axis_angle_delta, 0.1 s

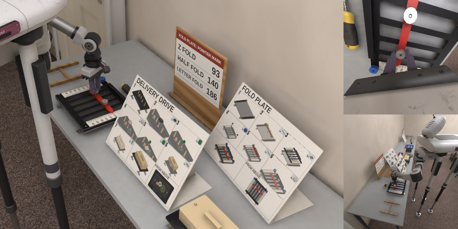R 570 34 854, 0 0 -100, -100 -5 0, 25. Base. Camera -598 -1050 1909, 69 41 -60, 53 -84 3

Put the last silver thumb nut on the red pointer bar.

position: 0.0 0.1 -0.4; gripper: 0.0
base: 0.0 0.0 0.0
